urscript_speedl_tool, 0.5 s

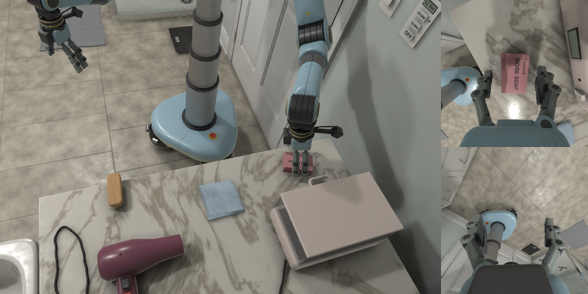R -421 774 822, 0 100 0, -88 0 47, 104. L 325 800 509, 27 96 -4, -12 -1 -99, 82. Camera 1694, 9 83 56, 99 -11 0

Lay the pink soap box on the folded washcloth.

speedl(in_tool([0.000, 0.000, 0.000, 0.00, 0.00, 0.00]), a=5) # right
rq_move(0) # right
speedl(in_tool([-0.007, -0.001, 0.022, 0.00, 0.00, 0.00]), a=5) # left
rq_move(55) # left
